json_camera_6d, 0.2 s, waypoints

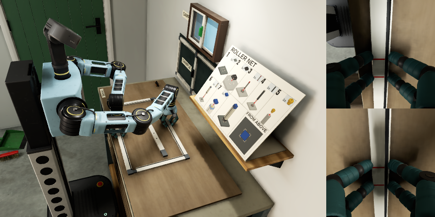R 29 84 1420, -6 80 60, -94 15 -29, 19, tips 19 -18 130, 19 18 130, -19 18 130, -19 -18 130. L -242 137 1326, -5 80 60, 94 -15 29, 19, tips 18 18 129, 19 -18 129, -19 -18 129, -19 18 129. Base. Camera 937, 6 -80 -60
{"right": {"position": [0.029, 0.084, 1.420], "rotation": [0.328, 0.582, -0.745, -0.943, 0.154, -0.295], "gripper": 0.019, "thumb": [0.019, -0.018, 0.130], "index": [0.019, 0.018, 0.130], "middle": [-0.019, 0.018, 0.130], "ring": [-0.019, -0.018, 0.130]}, "left": {"position": [-0.242, 0.137, 1.326], "rotation": [-0.324, -0.577, 0.750, 0.945, -0.155, 0.289], "gripper": 0.019, "thumb": [0.018, 0.018, 0.129], "index": [0.019, -0.018, 0.129], "middle": [-0.019, -0.018, 0.129], "ring": [-0.019, 0.018, 0.129]}, "base": [0.000, 0.000, 0.000]}

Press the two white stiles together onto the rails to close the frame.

{"right": {"position": [0.018, 0.088, 1.417], "rotation": [0.327, 0.582, -0.744, -0.943, 0.151, -0.296], "gripper": 0.004, "thumb": [0.019, -0.004, 0.125], "index": [0.019, -0.004, 0.121], "middle": [-0.019, -0.003, 0.121], "ring": [-0.019, 0.004, 0.121]}, "left": {"position": [-0.241, 0.137, 1.327], "rotation": [-0.321, -0.578, 0.750, 0.946, -0.154, 0.286], "gripper": 0.005, "thumb": [0.018, 0.007, 0.126], "index": [0.019, 0.000, 0.122], "middle": [-0.019, 0.002, 0.121], "ring": [-0.019, -0.002, 0.121]}, "base": [0.000, 0.000, 0.000]}
